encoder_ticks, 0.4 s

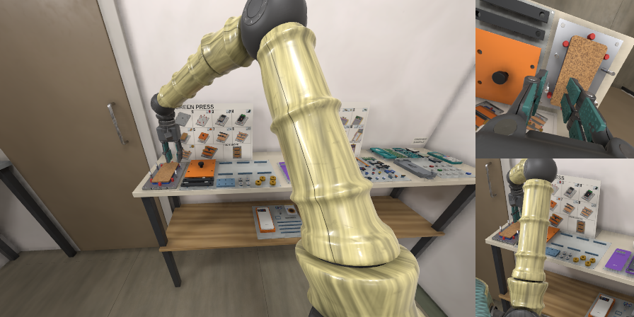R joints 145 11 18 87 -21 -63 50, 817 -177 92, 1 0 -100, 52 85 1, 35. Torso joints 408. Base. Head -35 28. Camera 125 -52 431, 72 -50 -48, -57 -82 0
3701,2175,2255,3032,1805,1326,2622,35,408,0,0,2048,1655,2372

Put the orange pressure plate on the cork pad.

3730,2238,2208,3087,1769,1350,2584,35,407,0,0,2048,1655,2372
